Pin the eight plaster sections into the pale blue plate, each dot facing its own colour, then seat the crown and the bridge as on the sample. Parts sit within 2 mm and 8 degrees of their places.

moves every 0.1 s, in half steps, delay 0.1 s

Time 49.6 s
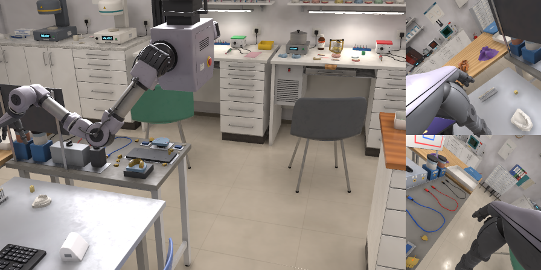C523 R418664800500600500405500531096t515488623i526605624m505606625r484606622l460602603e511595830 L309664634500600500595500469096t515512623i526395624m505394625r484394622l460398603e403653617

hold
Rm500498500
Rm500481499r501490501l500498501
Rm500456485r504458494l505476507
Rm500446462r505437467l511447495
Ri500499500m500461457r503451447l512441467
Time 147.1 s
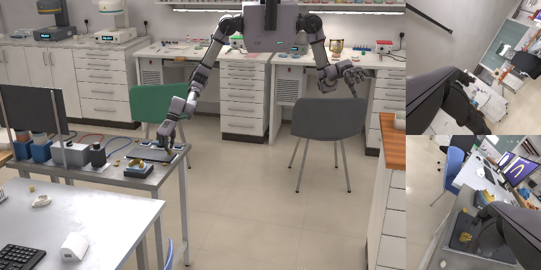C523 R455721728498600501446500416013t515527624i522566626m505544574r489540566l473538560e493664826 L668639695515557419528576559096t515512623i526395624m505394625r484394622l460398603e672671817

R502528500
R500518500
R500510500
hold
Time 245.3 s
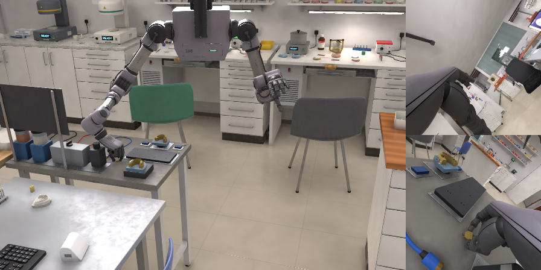C523 R391730717500600500599500483008t515529625i522560626m505544574r489540566l473537559e392657790 L578639658515557419528576559096t515512623i526395624m505394625r484394622l460398603e582671780

Rt501506498i500497499
Rt501510497i499493497m500500498r500500498l500501499
Rt501511497i499492497m500500497r500500497l500500497
Rt501512497m500500497r500500497
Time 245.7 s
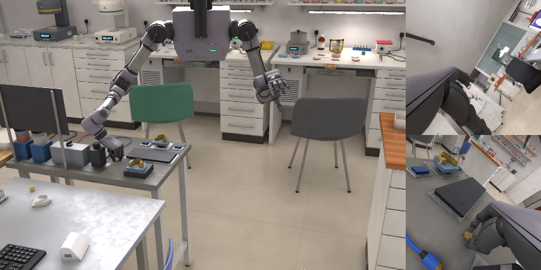C523 R391730717500600500599500483005t515531625i521558626m505544573r489540565l473538559e392657790 L578639658515557419528576559096t515512623i526395624m505394625r484394622l460398603e582671780

R504498500m500500497r500500497l500500498
R504492500m500500497r500500497l500500498
R502486500
R498480500t503509498i499492497m500500497r500500497l500500498
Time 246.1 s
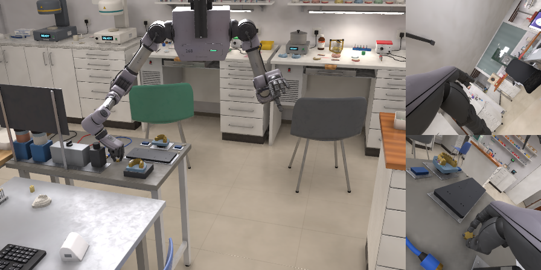C523 R392729717501600500598499483004t513532625i521558626m505544569r489540561l473538556e391657790 L578639658515557419528576559096t515512623i526395624m505394625r484394622l460398603e582671780

R500468500
R500456500m500500497r500501498l500501498
R500442500
R498436500
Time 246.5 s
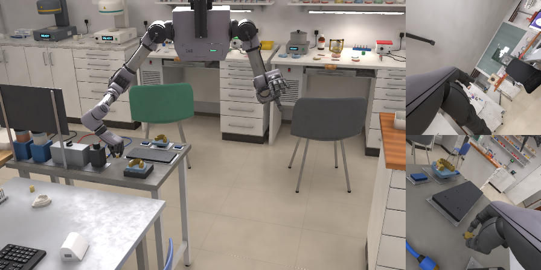C523 R392723717501600500598499483004t514532625i521558626m505544566r488541558l473538553e388654792 L578639658515557419528576559096t515512623i526395624m505394625r484394622l460398603e582671780

R498442500
R500458500m500501499r500501499l500501500
R502476500
hold
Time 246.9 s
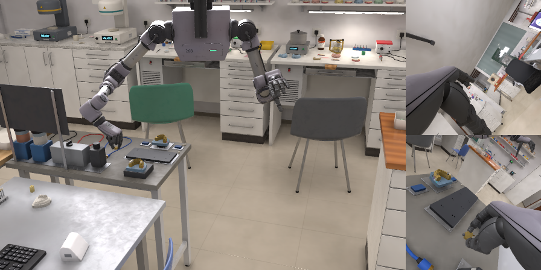C523 R391712717501600500598499483004t514532625i521558626m505544564r488542558l473539552e381647795 L578639658515557419528576559096t515512623i526395624m505394625r484394622l460398603e582671780

hold
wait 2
B500501500
B497505500
B492513500
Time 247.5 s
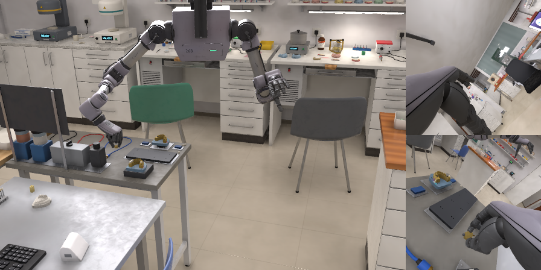C523 R392710717501600500598499483004t514532625i521558626m505545564r488542557l472539552e380646795 L578639658515557419528576559096t515512623i526395624m505394625r484394622l460398603e582671780

R502502502 B486523500
B481533499
B476542499
B472549499
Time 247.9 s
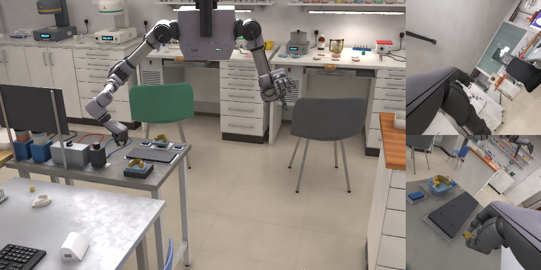C523 R400710721501600500598499483004t514532625i521558626m505545564r488542557l472539552e388646800 L586639662515557419528576559096t515512623i526395624m505394625r484394622l460398603e590671784

B468554499
B465559499
Rt503509498i499491497 B464562499
B464562499
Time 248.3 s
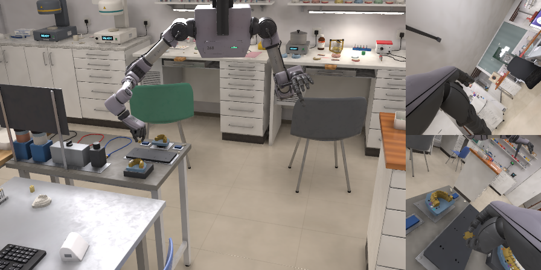C523 R422710733501600500598499482004t514532625i521558626m505545564r488542557l472539552e410646812 L608639674515557419528576559096t515512623i526395624m505394625r484394622l460398603e612671796

B465560499
B467557499
B469553499
B472548499
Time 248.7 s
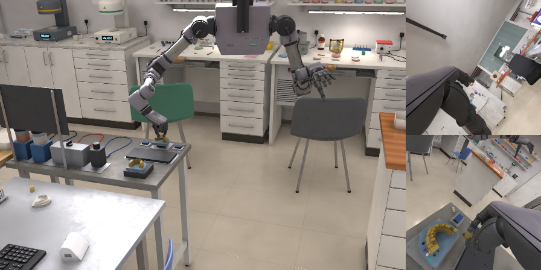C523 R447711747501600500598499482005t515532625i521558626m505545564r488542557l472539552e436646825 L634639687515557419528576559096t515512623i526395624m505394625r484394622l460398603e638671809

B476540499
B481532499
B486524500
B492514500
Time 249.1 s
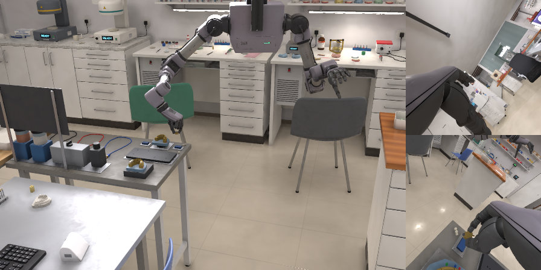C523 R464711756501600500598499482005t515532625i521558626m505545564r488542557l472539552e454646835 L650639695514557419528576559096t515512623i526395624m505394625r484394622l460398603e656671818

hold
hold
hold
hold
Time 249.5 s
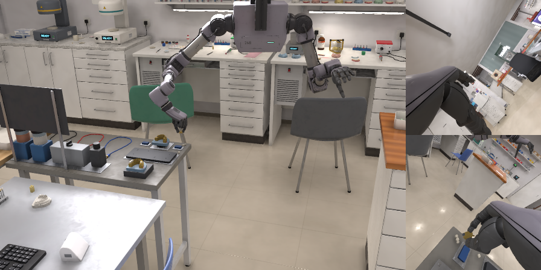C523 R469711759501600500598499482005t515532625i521558626m505545564r488542557l472539552e458646837 L655639698514557419528576559096t515512623i526395624m505394625r484394622l460398603e659671820

hold
R498498498500508500500
R497498494500516500500
R495502493500526500500
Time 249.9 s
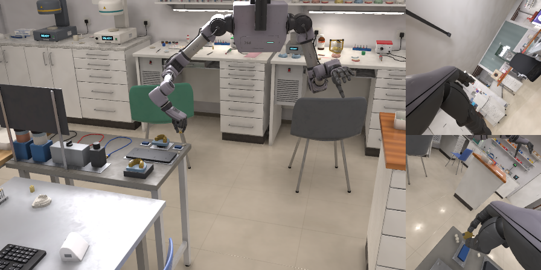C523 R469710758501600500598499480005t515532625i521558626m505545564r488542557l472539552e457646837 L655639697514557419528576559096t515512623i526395624m505394625r484394622l460398603e659671820

R495508493500532500500
R495510495500538500500
R497510494500540500500
R497510496500540500500
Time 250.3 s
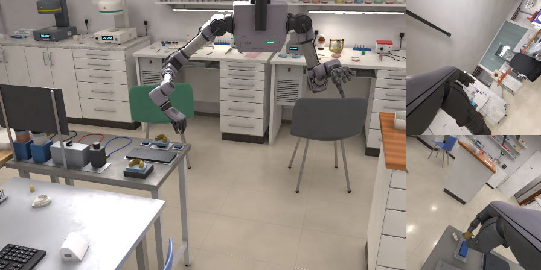C523 R468711757501600500593499463005t515532625i521558626m505545564r488542557l472539552e456643841 L655639698514557419528576559096t515512623i526395624m505394625r484394622l460398603e659671820

R497510496500540500500
R497510496500540502500
R497510496498542502500
R499510496498540500500
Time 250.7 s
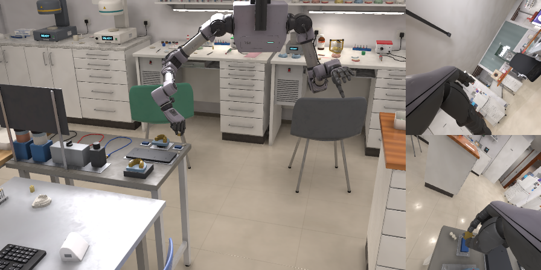C523 R467714756501600501576500435005t515532625i521558626m505545564r488542557l472539552e455642846 L655639698514557419528576559096t515512623i526395624m505394625r484394622l460398603e659671820

R497510496500540500500
R497510496500540500500
R499508496500540502500
R498510498500540502500
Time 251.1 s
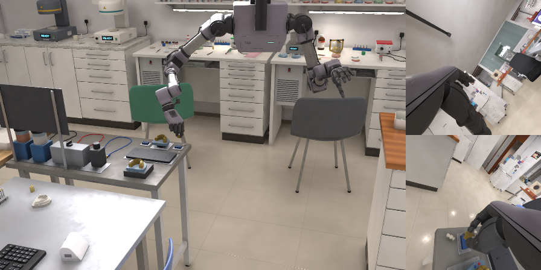C523 R466715755501600500557500418005t515532625i521558626m505545564r488542557l472539552e457643851 L655639698514557419528576559096t515512623i526395624m505394625r484394622l460398603e659671820

R497510496500540500500
R497510496500540500500
R497508496500540502500
R499510496500540502500
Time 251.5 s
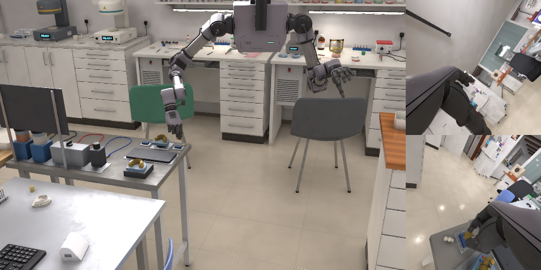C523 R465717754501600500532500405005t515532625i521558626m505545564r488542557l472539552e463648855 L655639698514557419528576559096t515512623i526395624m505394625r484394622l460398603e659671820

R498510498500540502500
R498510498500540500500
R499510496500542500500
R499512496500540502500
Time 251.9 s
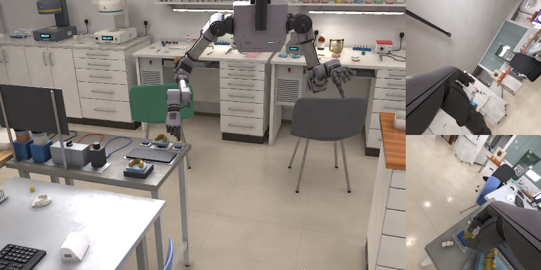C523 R465719753501600500504500400005t515532625i521558626m505545564r488542557l472539552e471655857 L655639698514557419528576559096t515512623i526395624m505394625r484394622l460398603e659671820

R499512496500540502500
R498512498500540502500
R499512496500540500500
R499512496500540500500
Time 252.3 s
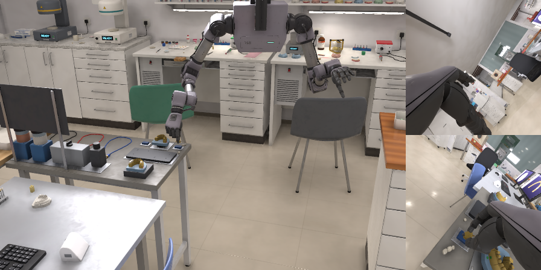C523 R464721753501600500475500403005t515532625i521558626m505545564r488542557l472539552e481661856 L655639698514557419528576559096t515512623i526395624m505394625r484394622l460398603e659671820

R499512496502536502500
R498510498502528502500
R500510498500520500500
R500512500500510500500
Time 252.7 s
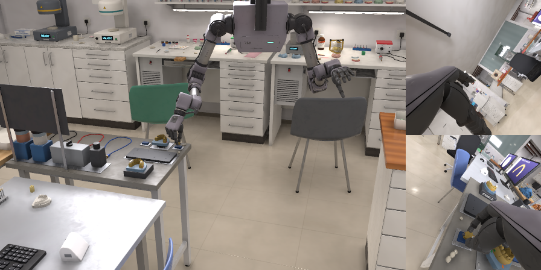C523 R464724752500600500449500414005t515532625i521558626m505545564r488542557l472539552e489666853 L655639698514557419528576559096t515512623i526395624m505394625r484394622l460398603e659671820

R500514500
R500510498
Rt501507498i499493497
Rt501502499i500498499
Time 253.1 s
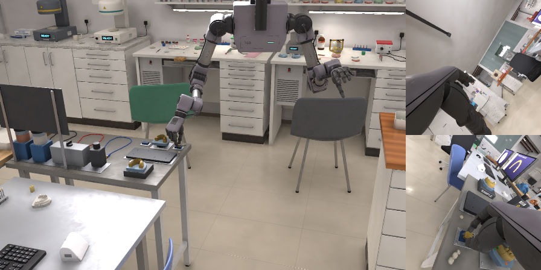C523 R464726752500600500445500416005t515532625i521558626m505545564r488542557l472539552e491667852 L655639698514557419528576559096t515512623i526395624m505394625r484394622l460398603e659671820

Rt500499500i500501500
hold
Ri500501500
Rt500499500i500501500
Rt500497500i500503500
